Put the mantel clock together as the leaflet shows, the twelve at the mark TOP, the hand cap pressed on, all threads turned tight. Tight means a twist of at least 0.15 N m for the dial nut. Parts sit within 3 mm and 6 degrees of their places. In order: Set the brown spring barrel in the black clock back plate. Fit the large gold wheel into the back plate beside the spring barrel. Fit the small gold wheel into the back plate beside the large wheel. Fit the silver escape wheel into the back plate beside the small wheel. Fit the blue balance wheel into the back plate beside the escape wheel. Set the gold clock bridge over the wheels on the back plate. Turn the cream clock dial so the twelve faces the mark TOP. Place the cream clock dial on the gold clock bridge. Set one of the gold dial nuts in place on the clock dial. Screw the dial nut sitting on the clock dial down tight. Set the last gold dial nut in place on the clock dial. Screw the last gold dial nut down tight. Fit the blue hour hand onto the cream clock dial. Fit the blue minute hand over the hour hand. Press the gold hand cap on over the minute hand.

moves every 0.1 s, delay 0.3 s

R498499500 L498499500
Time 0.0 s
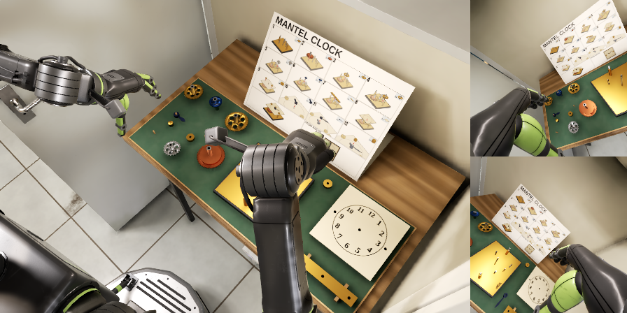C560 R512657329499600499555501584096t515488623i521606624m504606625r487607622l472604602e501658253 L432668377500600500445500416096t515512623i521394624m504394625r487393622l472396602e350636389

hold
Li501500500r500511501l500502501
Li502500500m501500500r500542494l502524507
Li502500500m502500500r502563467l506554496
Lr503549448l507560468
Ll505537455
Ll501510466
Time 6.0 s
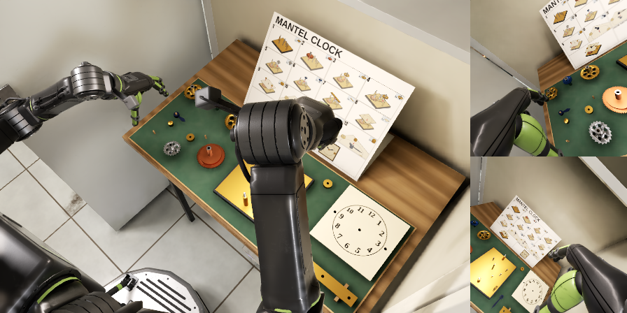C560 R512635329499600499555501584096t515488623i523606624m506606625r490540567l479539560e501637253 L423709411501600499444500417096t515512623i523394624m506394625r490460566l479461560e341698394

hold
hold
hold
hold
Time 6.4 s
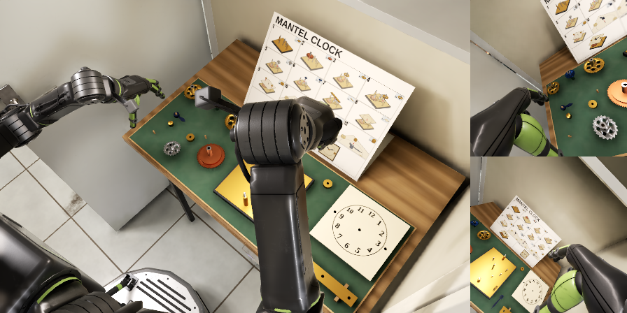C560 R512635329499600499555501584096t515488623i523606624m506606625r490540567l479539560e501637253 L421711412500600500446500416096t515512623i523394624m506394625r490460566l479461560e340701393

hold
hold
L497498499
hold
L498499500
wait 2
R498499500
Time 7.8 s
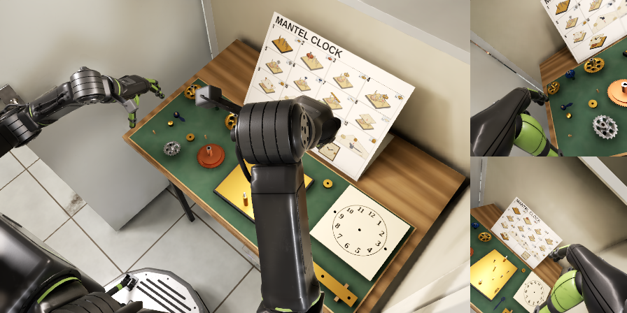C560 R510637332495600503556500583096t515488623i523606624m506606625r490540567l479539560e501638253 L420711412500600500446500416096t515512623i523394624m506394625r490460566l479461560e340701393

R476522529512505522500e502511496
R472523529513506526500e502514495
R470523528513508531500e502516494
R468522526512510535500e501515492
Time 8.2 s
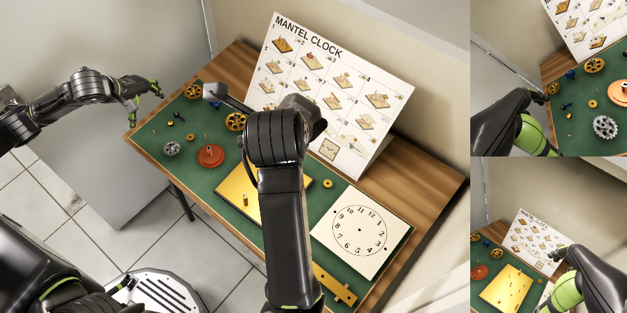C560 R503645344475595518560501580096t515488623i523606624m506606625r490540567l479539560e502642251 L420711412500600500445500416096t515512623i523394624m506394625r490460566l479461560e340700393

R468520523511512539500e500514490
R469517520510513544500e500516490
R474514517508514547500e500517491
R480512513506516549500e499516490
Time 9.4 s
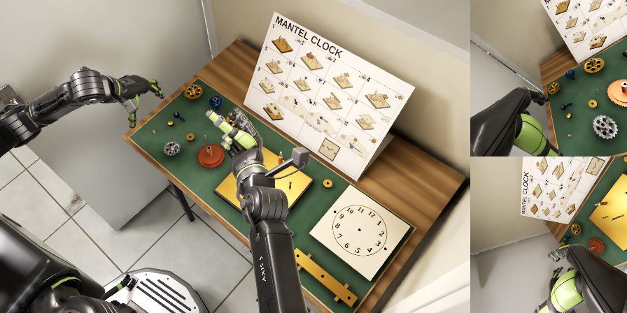C560 R482663366451462579522582552096t515488623i523606624m506606625r490540566l479539560e500659238 L420711412500600500445500416096t515512623i523394624m506394625r490460566l479461560e340700393

R513519490499513528500
R510516491500511523500
R507512492500509517500
R505508494500506511500
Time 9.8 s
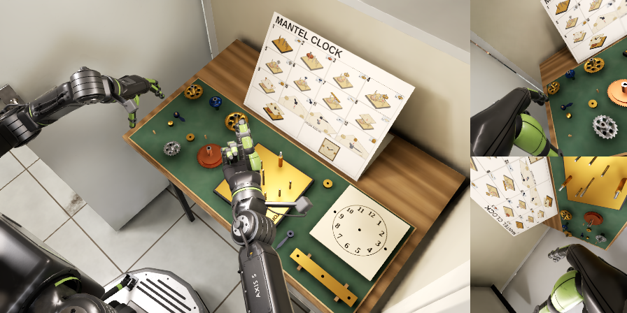C560 R490671362497449586488585551096t515488623i523606624m506606625r490540566l479539560e499661234 L420711412500600500446500416096t515512623i523394624m506394625r490460566l479461560e340700393

R502504497500503505500
hold
hold
hold
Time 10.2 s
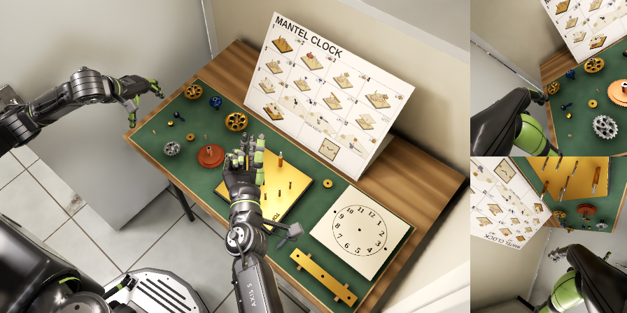C560 R495677359519450585474581553096t515488623i523606624m506606625r490540566l479539560e498662233 L420711412500600500446500416096t515512623i523394624m506394625r490460566l479461560e340700393

R498498499
hold
R499498501500501501500
R501496505501502505500
R503495510503503512500
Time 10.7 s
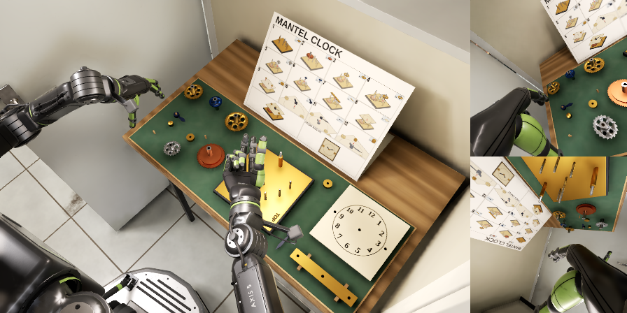C560 R495677359519451585475581553096t515488623i523606624m506606625r490540566l479539560e498662233 L420711412500600500446500416096t515512623i523394624m506394625r490460566l479461560e340700393

R506493516505505519500
R507493521506508526500
R508493525507509533500
R508497529509510541500
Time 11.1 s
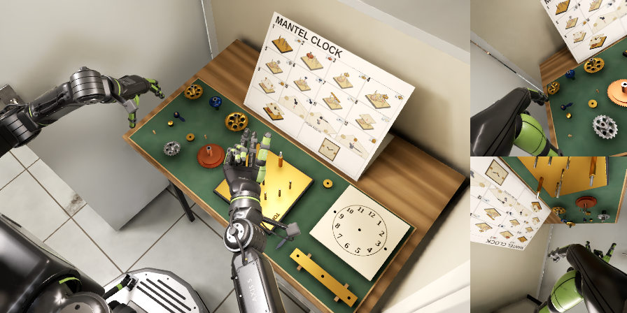C560 R497675363532451582464573558096t515488623i523606624m506606625r490540566l479539560e500663238 L420711412500600500446500416096t515512623i523394624m506394625r490460566l479461560e340700393

R507502531511512547500
R504508532511514553500e504523544
R500516531511515559500e499530547
R493526529511516564500
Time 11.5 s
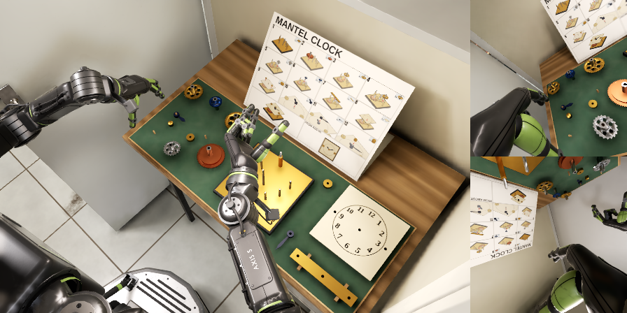C560 R503675375567471568442536573096t515488623i523606624m506606625r490540566l479539560e504668253 L420711412500600500446500416096t515512623i523394624m506394625r490460566l479461560e340700393

R486533526510518567500
R485534519508522565500e484537543
R492529507504526557500e482536535
R500522494498526546500e484527526
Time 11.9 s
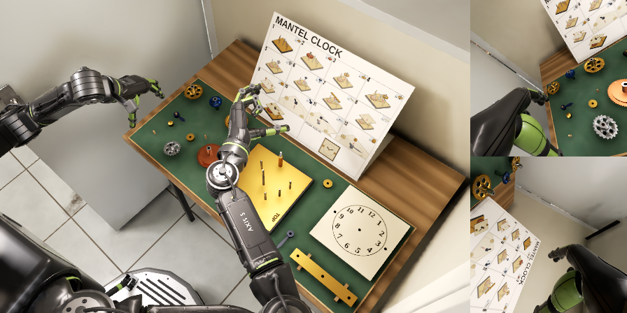C560 R502688387580535549459472587096t515488623i523606624m506606625r490540566l479539560e502681272 L420711412500600500446500416096t515512623i523394624m506394625r490460566l479461560e340701393

R501517486494524538500e485522521
R496517482493521534500e485520518
R491517481492517531500e486518515
R488516482491513527500e487515513
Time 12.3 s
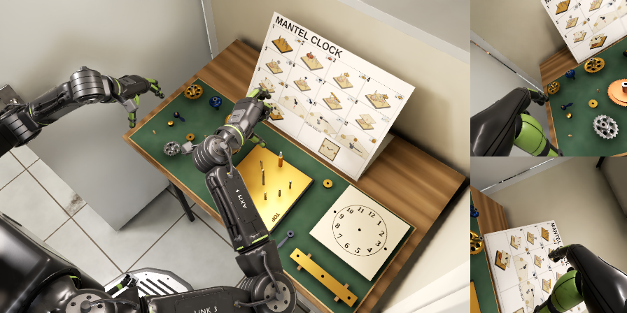C560 R499701386548584523521463591096t515488623i523606624m506606625r490540567l479539560e495693284 L420711412500600500445500416096t515512623i523394624m506394625r490460566l479461560e340701393

R487512485492510523500e489512511
R489509487493508518500e491509509
R491506490495505512500e493507507
R494502494497502507500
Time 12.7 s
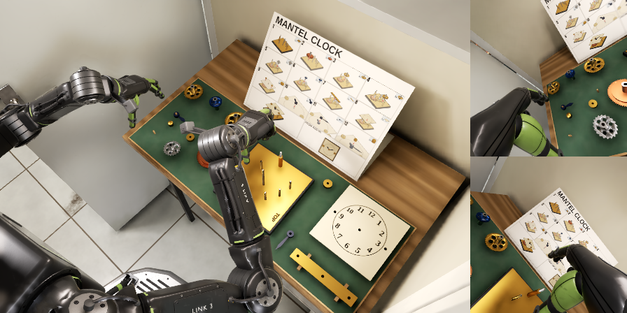C560 R493709378512599506550489586096t515488623i523606624m506606625r490540566l479539560e490700289 L420711412500600500446500416096t515512623i523394624m506394625r490460566l479461560e340701393

R497500497
hold
hold
hold
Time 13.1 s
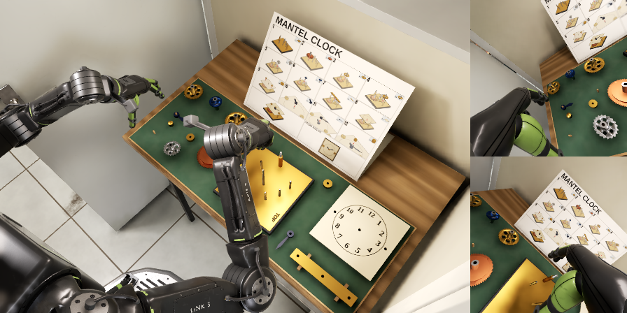C560 R490711375499600500555500584096t515488623i523606624m506606625r490540566l479539560e488702290 L420711412500600500446500416096t515512623i523394624m506394625r490460566l479461560e340701393

hold
hold
R499498499
hold
R499498499
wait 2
Re494505505
Re483515511
Re475522516
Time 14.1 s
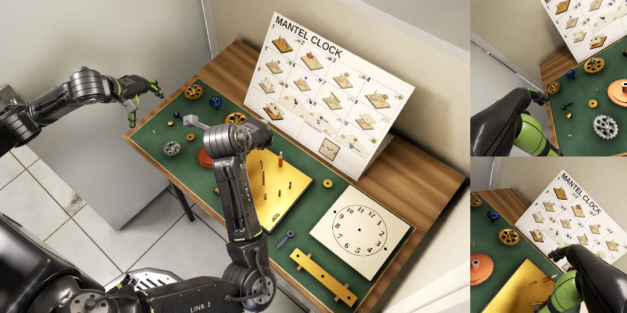C560 R490711375500600500554500584096t515488623i523606624m506606625r490540566l479539560e488702290 L420711412500600500445500416096t515512623i523394624m506394625r490460566l479461560e340701393

Re471522518
Re469520520
Re469516520
Re468514521
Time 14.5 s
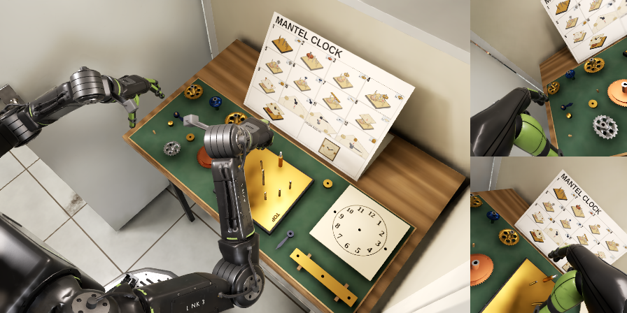C560 R490711375499600500554500584096t515488623i523606624m506606625r490540567l479539560e479710295 L420711412500600500446500416096t515512623i523394624m506394625r490460566l479461560e340701393

Re468510521
Re478506515
R499499499
hold
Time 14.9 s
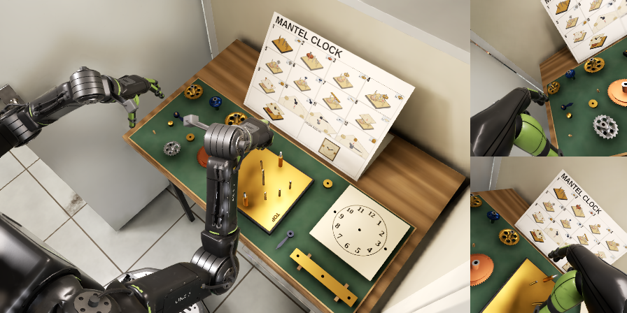C560 R490711375499600500554500584096t515488623i523606624m506606625r490540566l479539560e465717304 L420711412500600500446500416096t515512623i523394624m506394625r490460566l479461560e340701393

hold
B502496497
B507486489
B513472479
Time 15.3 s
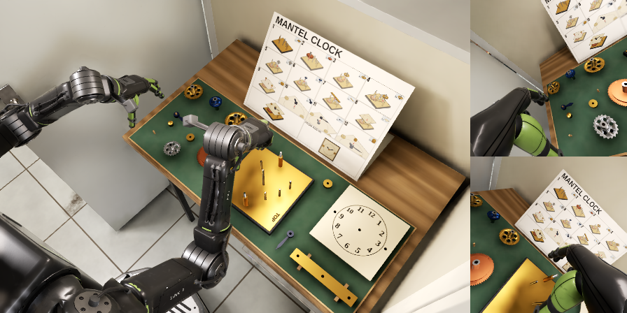C560 R490711375500600500554500584096t515488623i523606624m506606625r490540567l479539560e463717305 L420711412500600500446500416096t515512623i523394624m506394625r490460566l479461560e340701393

B518459469
B521451463
B522449461
R498498498500500500500 B521454465
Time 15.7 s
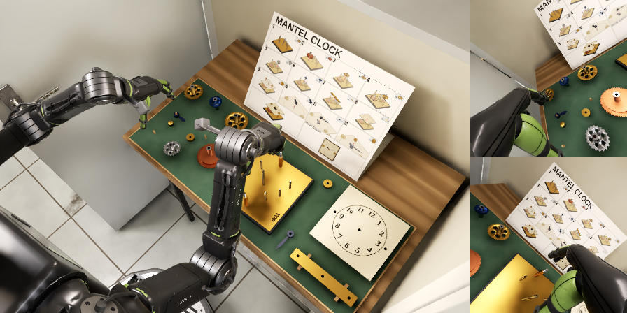C560 R505710367501600500559500581096t515488623i523606624m506606625r490540566l479539560e476717298 L437711408501600500441500419096t515512623i523394624m506394625r490460566l479461560e358701393

B517464472
B510477483
hold
hold
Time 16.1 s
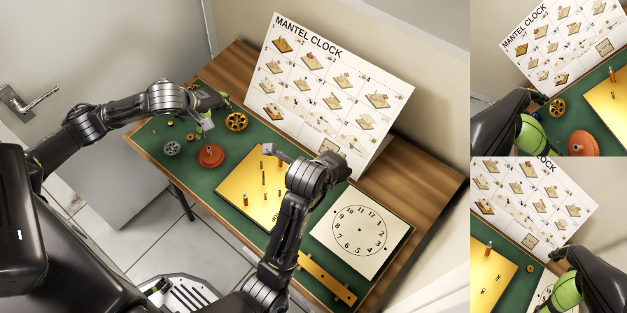C560 R537711348499600500567500574096t515488623i523606624m506606625r490540566l479539560e497717284 L474711395499600501433500426096t515512623i523394624m506394625r490460566l479461560e389701391

hold
hold
hold
hold
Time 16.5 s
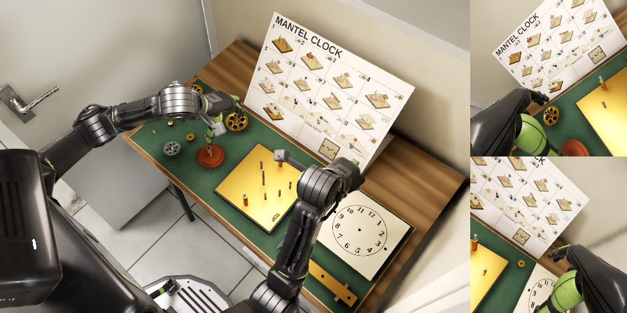C560 R536710347500600500568500574096t515488623i523606624m506606625r490540566l479539560e499717283 L474711395500600500432500427096t515512623i523394624m506394625r490460566l479461560e392701390

hold
hold
hold
hold
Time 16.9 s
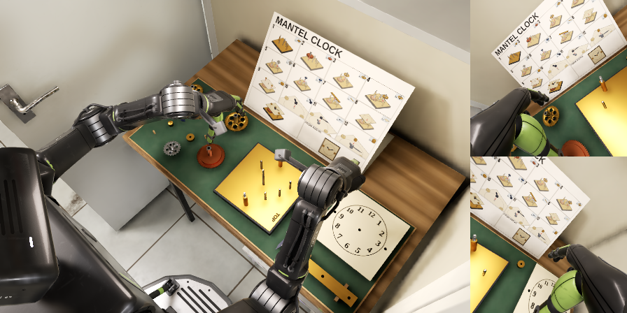C560 R538711346500600500568500573096t515488623i523606624m506606625r490540567l479539560e499717283 L476711394500600500432500427096t515512623i523394624m506394625r490460566l479461560e393701390

R500501495t500508501i500489501m500492500 L496503498t500492501i500511501m500508500
R501503488t500512501i500485501m500488500e506503487 L492509497t500488501i500515501m500512500
R502506478t500514501i500487500m500488500e510505475 L484517496t500486501i501513500m500512500
R503508470t500512500i501489500m500488500 L477524494t500488500i501511500m500512500
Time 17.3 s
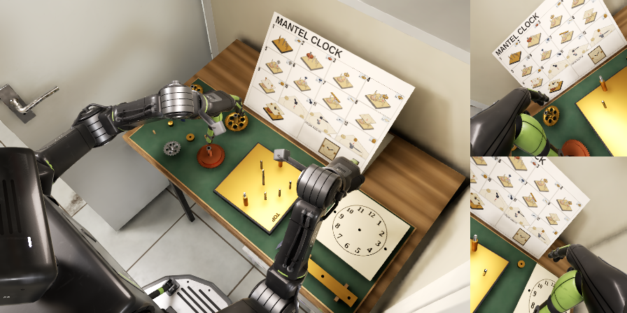C560 R538711346500600500568500573096t515490624i523602625m506604625r490540566l479539560e499717282 L474712394500600500432500427096t515510624i523398625m506396625r490460566l479461560e392701390

R503510466t500512500i501488500m500488500 L474527493t500487500i500512500m500512500
R502510468499500500500t500513500i500488500m500488500 L474527494t500487500i500512500m500512500
R501508476t500511500i500495500m500488500 L480520496t500488500i500512500m500512500
R501505485t500503500i500496500m500495500 L488512497t500490500i500512500m500512500
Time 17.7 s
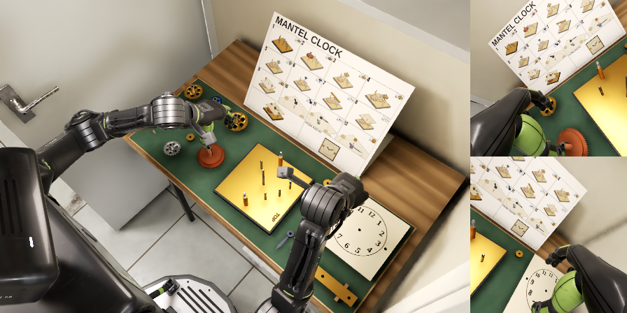C560 R539715334500600500568500573064t515507624i524584625m506587625r490540566l479539560e501721270 L466722392500600500432500427063t515493624i524416625m506413625r490460566l479461560e381706388

R501502493t500502500m500496500 L495505499t500491500i500505500m500512500
Rt500501500 Lt500492500i500505500m500505500
Rt501512498i499494499m500493498r500500498l500501498 Lt500497500m500504500
Rt500504500i500497500m500497500r500500499l500500499 L499499499t500501500i500501500m500501500
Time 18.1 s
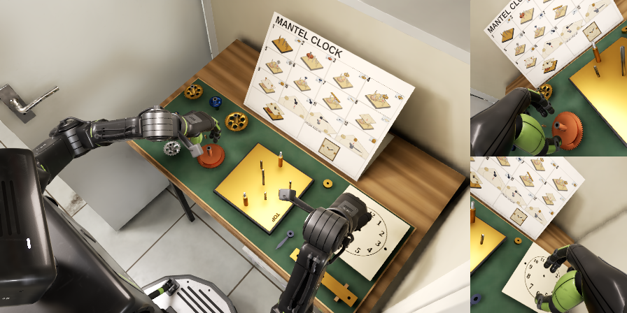C560 R540717327500600499568500573047t515516624i524576625m506577625r490540567l479539560e500724264 L460728391500600500432500427035t515479624i524430625m506428625r490460566l479461560e373709387

Rt500499500i500501500m500501500 L499500499t500495499i499503499m500505499r500500499l500500499
Rr500500501l500500501 L500504500t500495500i500504500m500505500r499500500l501500500
L500509500
L500512500t500499500i501500500m500501500
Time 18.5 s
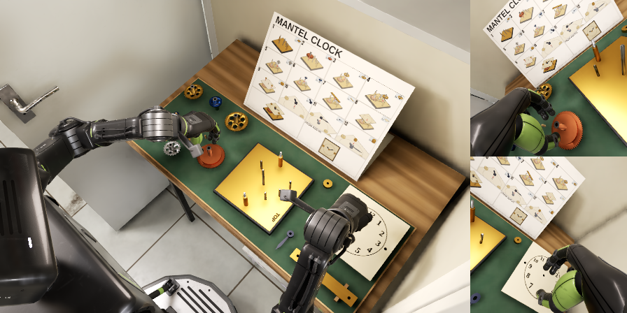C560 R540717327500600499568501573038t515521624i524573625m506573625r490540565l479539559e500724264 L460728391500600500432500427028t515475624i524433625m506432625r490460566l479461560e373709386

L500513500t500493498i499503499m500503499r500500498l500500498
L499511500t500496500i500505500m501505500r501500500l500501500
L499508500i500504500l500500501
L499504499t500499501i500504500m500504500r500500501l500500501
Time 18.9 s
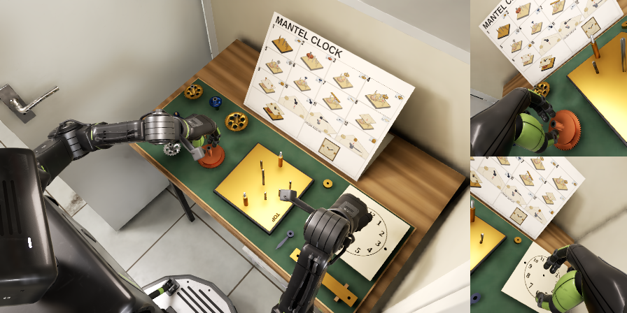C560 R540717327500600499568501573042t515518624i524575625m506575625r490540566l479539560e500724265 L461733392500600500432500427018t515470624i524436625m506437625r490460566l479461559e372710385

Lt500497500i500504500m500505500
Lt500496500i500504500m500505500
Lt500495500i500499500m499500500
Lt500496499i499501499m500501499
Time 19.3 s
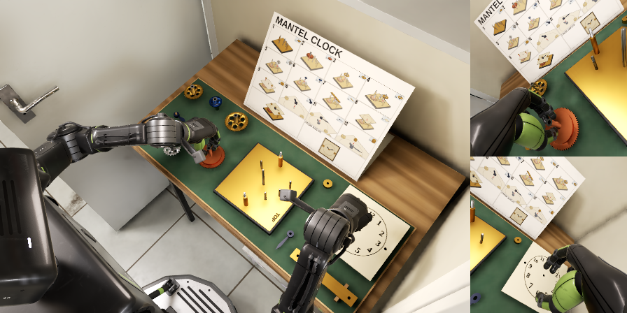C560 R540717327500600499568501573042t515518624i524575625m506575625r490540566l479539560e500724265 L461736392500600500432500427009t515466624i524441625m506442625r490460566l479461560e371711384

Lt501492497i499504499m500504498r500500497l501500498
Lt501489496i499508498m500507497
Lr500500497l501500497
Lt501489496i498508497m499506497r500500497
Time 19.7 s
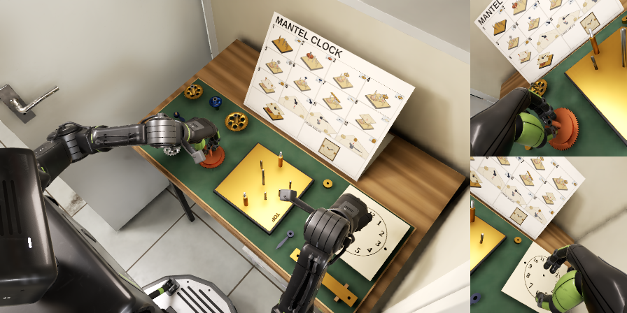C560 R540717327500600499568501573042t515518624i524575625m506575625r490540566l479539560e500724265 L460736392500600500432500427007t515464624i524441625m506443626r490460565l479461559e371711384

Li498508497r500500497l501500497
L500499499t501489496m500504498r500500497
L501499499m500503499r500500497l500500498
Lr500499497l500500498
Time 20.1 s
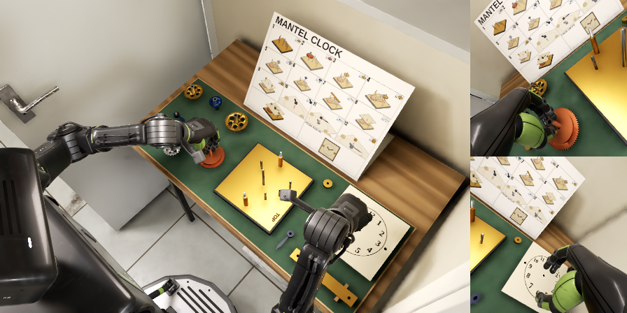C560 R540717327500600499568501573042t515518624i524575625m506575625r490540566l479539560e500724265 L461736392500600500432500427004t515463624i524442625m506446624r490460561l479461556e371711384

hold
Li498509497r500499498l500499498
hold
L500497499
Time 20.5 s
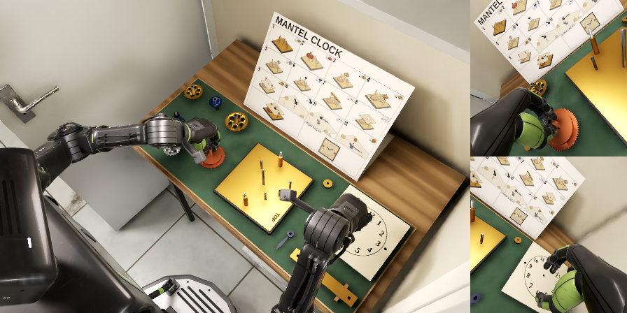C560 R540717327500600499568501573042t515518624i524575625m506575625r490540566l479539560e500724265 L461736392500600500432500427004t515463624i524442625m506446624r490459557l479460552e371711384

L500495499r499499499l500499499
L500488499
L499479499
L499477499r500498499l500499500
L500481499
L500488499
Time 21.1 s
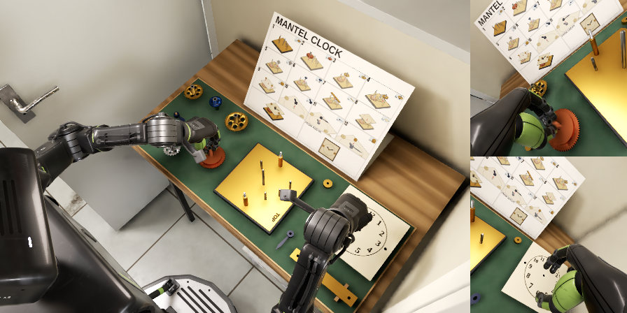C560 R540717327500600499568501573042t515518624i524575625m506575625r490540566l479539560e500724264 L461733392500600500432500427004t515463624i524442626m506446625r490458556l478459551e373710385

hold
hold
hold
L506494497
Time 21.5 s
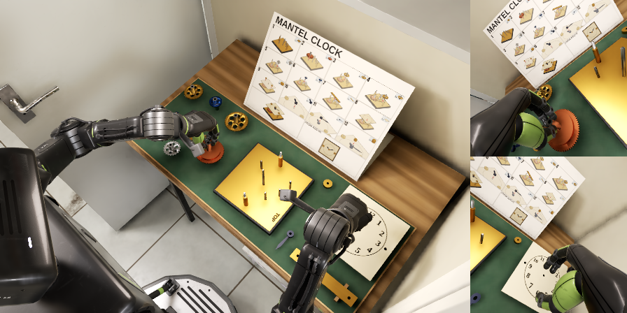C560 R540717327500600499568501573042t515518624i524575625m506575625r490540566l479539560e500724264 L461727392500600500432500427004t515463624i524442626m506446625r490457556l478458551e375709387

L515490494
L528484489
L538480485
L544477483e552488497
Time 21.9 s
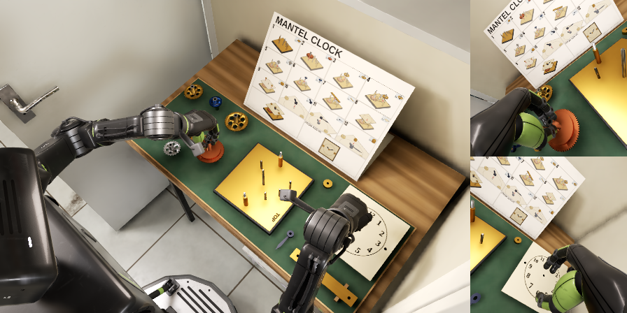C560 R539717327500600499568501573042t515518624i524575625m506575625r490540566l479539560e500724264 L463726391500600500432500427004t515463624i524442626m506446625r490457556l478458551e379709387

L546475483e553484495
L545475483e552482492
L543478483e546479493
L532491487e528480498
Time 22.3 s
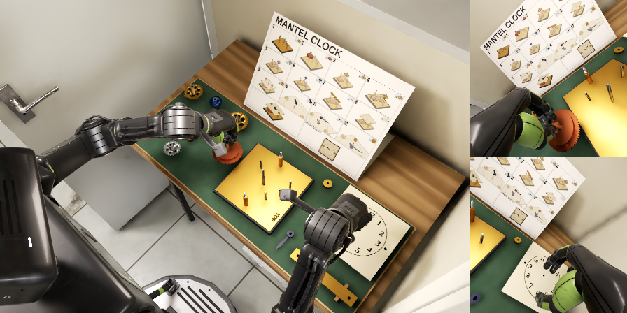C560 R540717327500600499568501573042t515518624i524575625m506575625r490540566l479539560e500724264 L480718385500600500432500427004t515463624i524442626m506446625r490457556l478458551e400704385

L520504492e512486501
L508513497t502489497i498510496e500493504
L500515500e495500503
L497509501e496503501
